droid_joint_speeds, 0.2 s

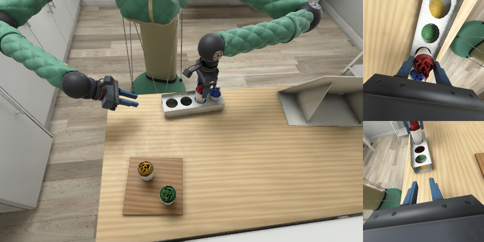R joints 75 30 -83 98 -58 56 -61, 712 129 103, -32 75 -57, 92 40 0, 30. L joints 65 73 -66 126 84 -94 -11, 601 384 108, 0 0 -100, -89 -46 0, 52. Torso joints 657. Camera 1150 371 724, -53 -6 -85, -19 98 5

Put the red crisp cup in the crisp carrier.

[0.00, 0.00, 0.00, 0.00, 0.00, 0.00, 0.00, 0.73, -0.01, 0.01, -0.18, -0.02, -0.11, 0.16, -0.01, 0.57, 0.000]
